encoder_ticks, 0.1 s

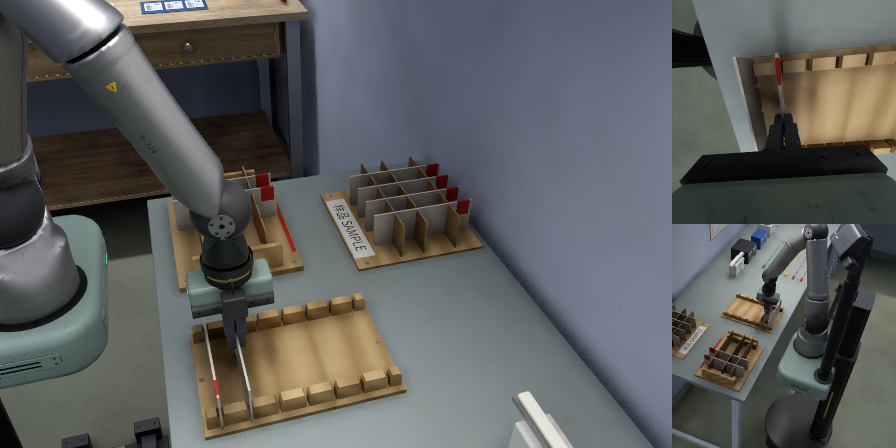R joints 59 19 32 139 -23 27 -97, 326 -161 64, 0 0 -100, 100 0 0, 2. Torso joints 515. Base. Camera 274 -819 725, 24 78 -58, 96 -29 1
2714,2265,2413,3629,1782,2350,945,2,515,0,0,2048

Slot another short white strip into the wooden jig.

2738,2242,2437,3627,1811,2370,918,0,515,0,0,2048
